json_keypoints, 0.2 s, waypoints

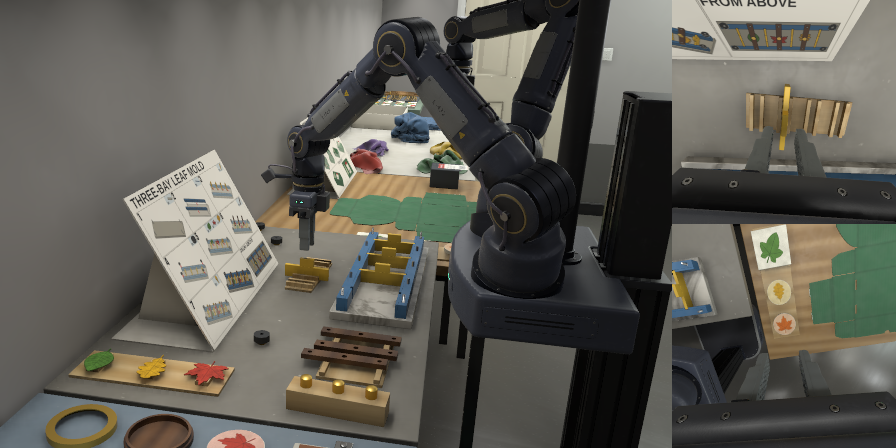R 200 -482 311, 0 0 -100, -7 -100 0, 34. L 487 -36 90, 0 0 -100, -7 -100 0, 24. Base. Camera 191 1263 570, 17 -94 -31, -98 -19 3
{"right": {"points": [199.9, -482.1, 431.4, 201.4, -455.0, 311.4, 197.6, -508.5, 311.3]}, "left": {"points": [487.6, -36.4, 210.4, 485.7, -58.5, 90.4, 488.7, -14.4, 90.4]}, "base": [0.0, 0.0, 0.000]}

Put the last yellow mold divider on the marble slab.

{"right": {"points": [200.1, -482.0, 431.4, 201.5, -455.0, 311.5, 197.8, -508.5, 311.3]}, "left": {"points": [487.5, -37.1, 185.3, 485.6, -59.2, 65.3, 488.6, -15.1, 65.2]}, "base": [-0.1, -0.1, 0.000]}
